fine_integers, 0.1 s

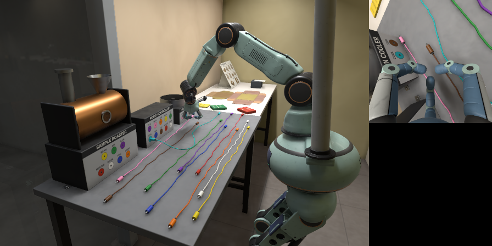R 549 -256 72, 14 -58 -80, -28 75 -59, 20, tips 0 -18 133, 16 9 132, -16 9 132. Base. Camera 4 1033 534, 40 -85 -34, -91 -42 -1
54925,-25623,7193,-4814,29050,-9737,2027,0,-1780,13252,1586,922,13212,-1592,895,13224,0,0,0

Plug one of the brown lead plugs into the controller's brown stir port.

54967,-26839,6288,-2979,29200,-9600,2032,0,-1813,13260,1670,984,13234,-1598,889,13218,3,0,0
